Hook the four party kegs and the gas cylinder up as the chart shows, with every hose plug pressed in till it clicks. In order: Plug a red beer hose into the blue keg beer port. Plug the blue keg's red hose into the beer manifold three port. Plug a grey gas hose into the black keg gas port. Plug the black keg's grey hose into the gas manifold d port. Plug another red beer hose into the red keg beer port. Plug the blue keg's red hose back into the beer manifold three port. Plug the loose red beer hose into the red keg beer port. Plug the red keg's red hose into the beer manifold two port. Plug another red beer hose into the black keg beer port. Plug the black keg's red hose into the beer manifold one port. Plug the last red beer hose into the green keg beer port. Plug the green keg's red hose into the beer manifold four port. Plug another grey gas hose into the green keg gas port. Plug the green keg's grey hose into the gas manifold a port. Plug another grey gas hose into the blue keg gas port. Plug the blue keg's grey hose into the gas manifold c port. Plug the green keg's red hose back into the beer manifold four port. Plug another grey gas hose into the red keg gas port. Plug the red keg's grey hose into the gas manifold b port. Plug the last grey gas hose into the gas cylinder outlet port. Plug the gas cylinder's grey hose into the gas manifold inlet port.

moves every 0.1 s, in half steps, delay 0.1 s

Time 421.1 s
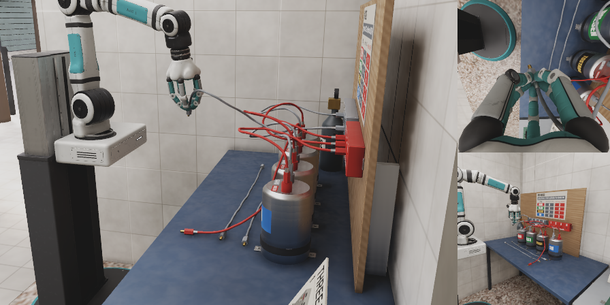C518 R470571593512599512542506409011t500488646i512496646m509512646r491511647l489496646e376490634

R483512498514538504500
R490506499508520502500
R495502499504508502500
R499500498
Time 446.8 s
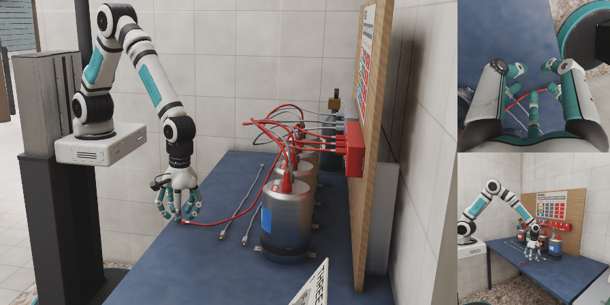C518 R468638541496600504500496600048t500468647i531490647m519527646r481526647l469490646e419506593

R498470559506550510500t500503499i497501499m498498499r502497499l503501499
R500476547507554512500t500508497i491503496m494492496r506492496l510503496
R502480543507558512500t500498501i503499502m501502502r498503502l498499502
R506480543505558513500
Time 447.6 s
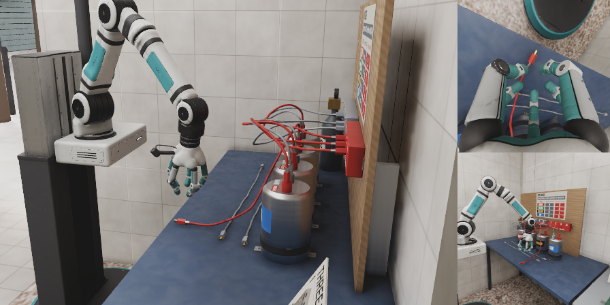C518 R471628564487598517572498569044t500470646i528491647m518524647r483524647l472491647e419501602

R543512502499556519500
R542514496498556517500
R542516492496554516500
R541516490496552516500
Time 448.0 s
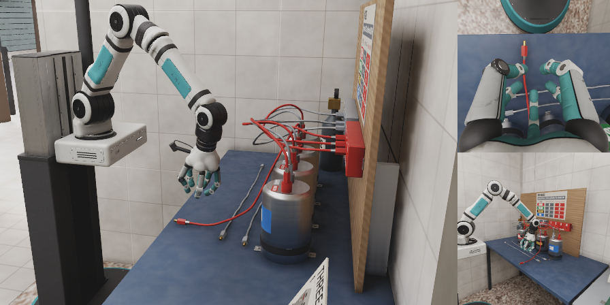C518 R481630565481596523594511533044t500470647i529491647m518524647r483524647l471491647e427508598

R542518489496544514500
R544518488496532509500
R533512492498518504500
R519506496
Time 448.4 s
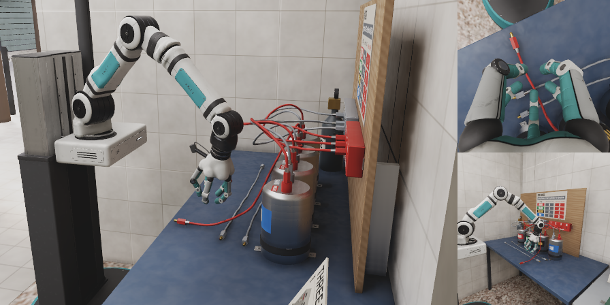C518 R490635563479594527598522500044t500470647i529491647m518524647r483524647l471491647e436516594

hold
R500500500500500500500
hold
hold
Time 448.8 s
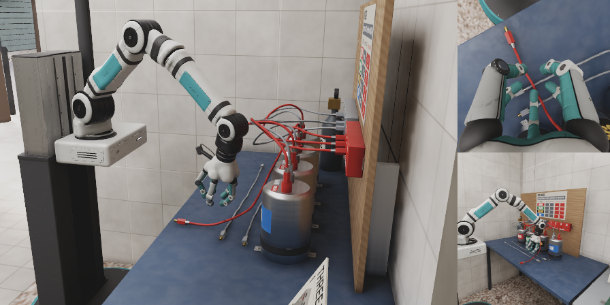C518 R493636562479594527597522497044t500470647i529491647m518524647r483524647l471491647e437518593

R514508480
R532518463
R535536465
R526550478
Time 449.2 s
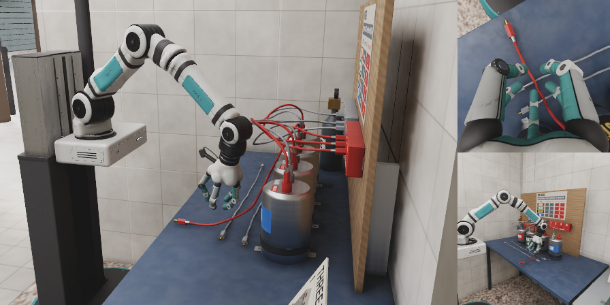C518 R497638558479594527597522497044t500470647i529491647m518524647r483524647l471491647e440522590

R513550495
R504544507t500502500i498500500m499499500r501498500l502500500
R500534512t500505500i495502500m497496500r503495500l505501500
R500524507t500508500i492503500m495493500r505492500l508503500
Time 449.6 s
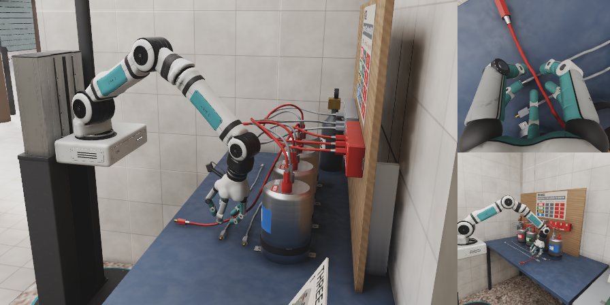C518 R501649556479594527597523498044t500470647i529491647m518524647r483524647l471491647e446531587

R499512503t500510500i490503500m493491500r507491500l510503500
R498502501t500511500i489503500m493491500r504495500l511504500
Rt500505500i494502500m496495500r504495500l505502500
Rt500503500i497501499m498498499r502498499l503501499
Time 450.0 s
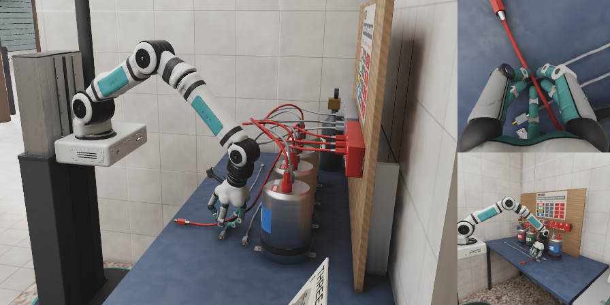C518 R501652557479594527597522497023t500481647i519494647m512516647r488516647l481494647e447532587

Rt500504498i494502497m496495497r505493497l506502497
Rt500501500i498501500m499498500r501498500l502500500
Rt500502499i497501499m498497499r502497499l503501499
Rt500505498i493502497m495494496r505494496l507502497
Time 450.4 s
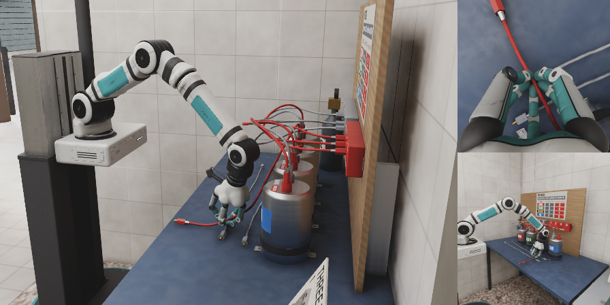C518 R501652557479594527597522497014t500485646i513496646m509511646r491512646l486496645e446532587

Rt500500501i501500501m499501500r501500500l500500501
R497496502t500499501m500502501
R480492505496492505500r500502501
R457488509492484510500m499502501
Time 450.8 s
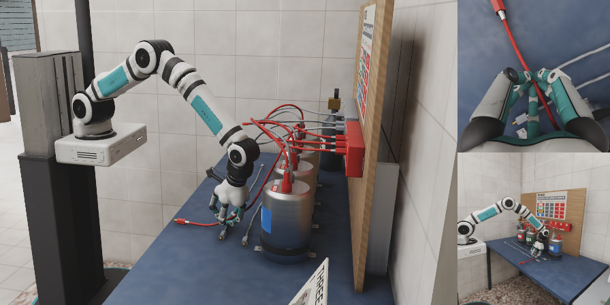C518 R501652557479594527597522497013t500486646i513496646m509511646r491511647l487496646e446532587

R432482514488478512500r500501500l499500500
R415474517486472515500m499501500r501501500
R412464517483468519500
R416454515483468519500r501500500
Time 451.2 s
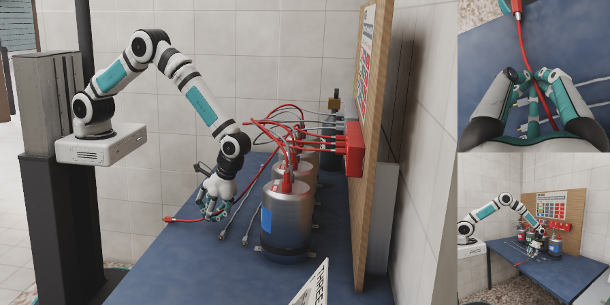C518 R487648559468594515594531511015t500485647i514496647m509513647r491513647l486495647e442523592

R431438508483468519500
R445424502484468521500r500499500
R462412494484468521500
R475408485484468521500m500499499
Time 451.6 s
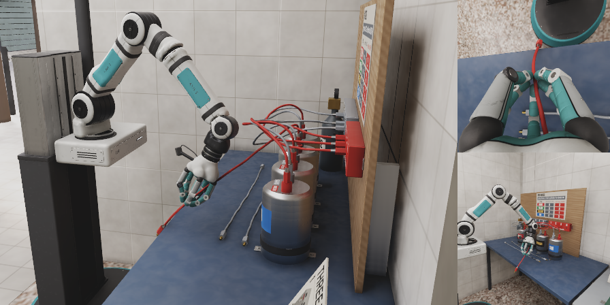C518 R471635561454589493584546528015t500485647i514496647m509513647r491513647l486495647e434511601

R479418464483468519500
R479434445483470519500m500498499
R478460427483470519500
R479484420485472518500
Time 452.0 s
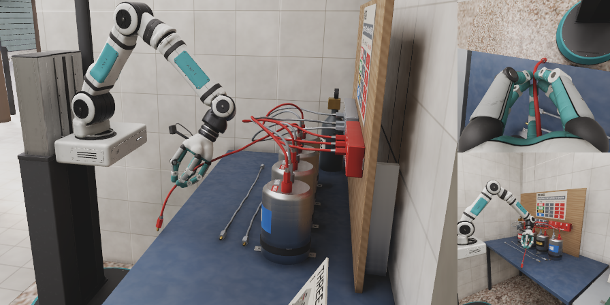C518 R466618552447579471569561540015t500485647i514496647m509513646r491512647l486495647e428505607

R477496425490482511500
R476500435494492506500
R475500441m500499500
R475500441r500499499
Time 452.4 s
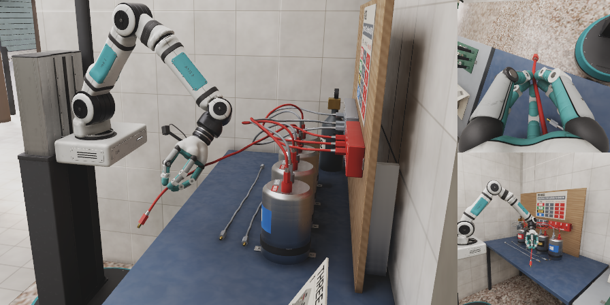C518 R461615536445572458557570544015t500485647i514496647m509512646r491513647l486495647e428506603

R475498441
R475500445
R482500462
R490498478r501500500
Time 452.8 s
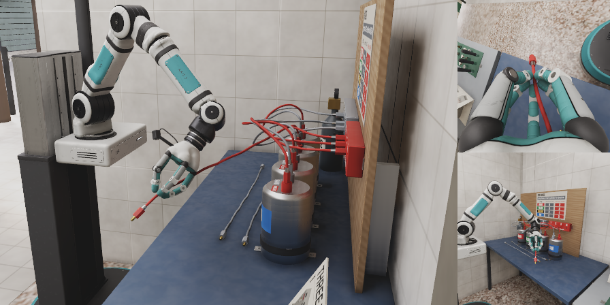C518 R457615523445572458556570544014t500485647i514496647m509512646r491512646l486495647e427508598

R494498490m499500500
hold
hold
hold
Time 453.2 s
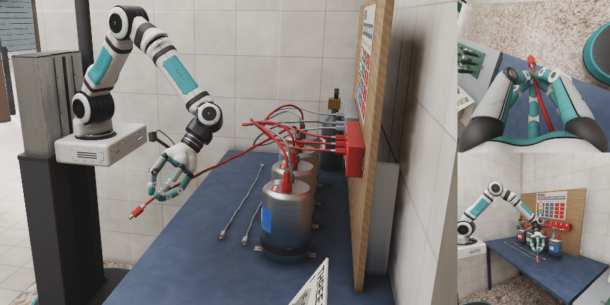C518 R455615520445572457556570544015t500485647i514496647m509512647r491512647l486495647e427508596

Rm499499500
hold
R491498496t500498500i502499500m500501500r500501500l498499500
R480498486
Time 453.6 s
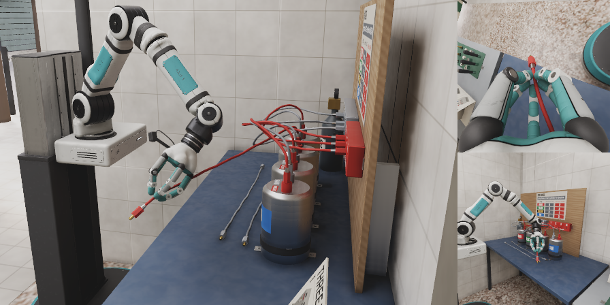C518 R455615520445571457556570544015t500485647i514496647m509512647r491513647l486495647e427508597

R469500479t500499500
R466500478
R473498481
R483498487
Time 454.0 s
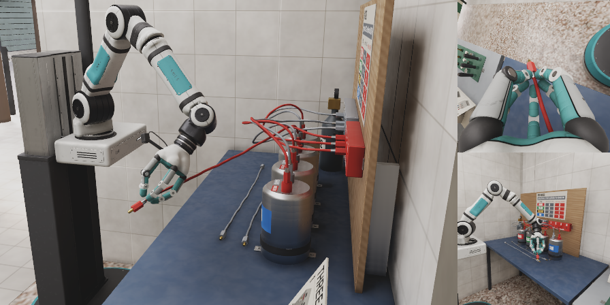C518 R450615516445572457556570544018t500483647i516495647m510514647r490514647l484495647e424507595

R489498493r500500499
hold
Rm500500499r500499499
hold
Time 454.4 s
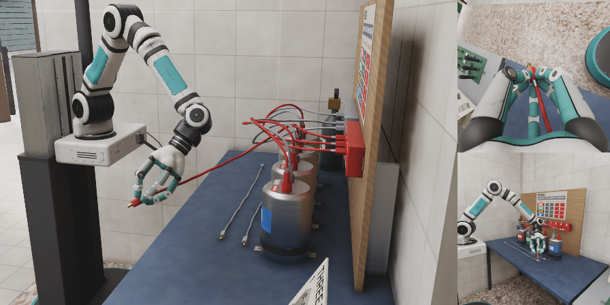C518 R448615514445572457556570544018t500483647i516495647m510514647r490514646l484495647e423507594

hold
Rr500500501
hold
Rt500504500i496501500m499498501r502498501l503501500
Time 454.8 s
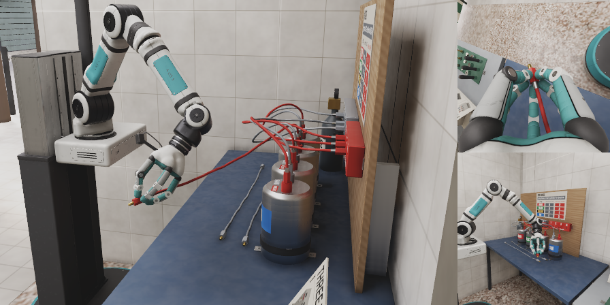C518 R448615514445571457556570544018t500483647i516495647m510514646r490514646l484495647e423507594

Rt500505500i495502500m498497501r503495500l505502500
Rt500505500i494502499m499498500r504495499
Rt500500499i494502499m500500499r501499498l505502499
Rt500504498i495502497m496495497r505494496l504501497
